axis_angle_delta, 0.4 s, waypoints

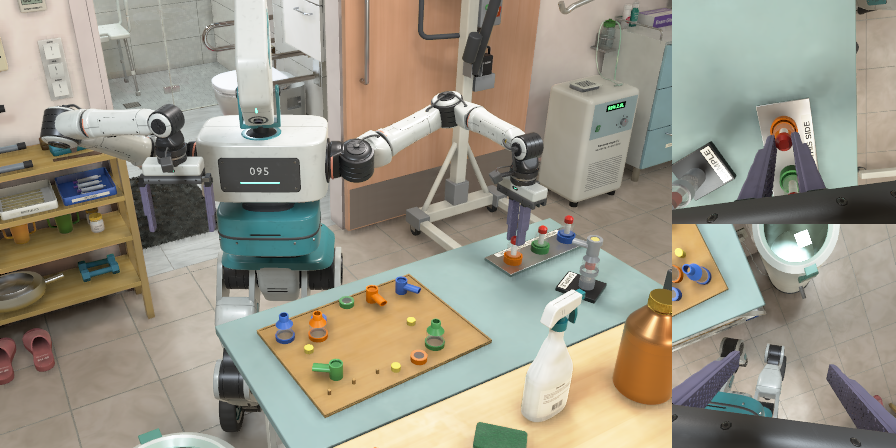R 321 -160 226, 0 0 -100, 1 -100 0, 128. L 130 658 83, 0 0 -100, -83 -55 0, 23. Base. Camera 1713 281 1030, -87 -5 -50, -5 100 -2

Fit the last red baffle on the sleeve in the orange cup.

right position: 0.0 0.0 0.0
left position: 0.0 0.0 0.0; rotation: -0.23 0.91 -0.35 0.1; gripper: 3.4
base: 0.0 0.0 0.0
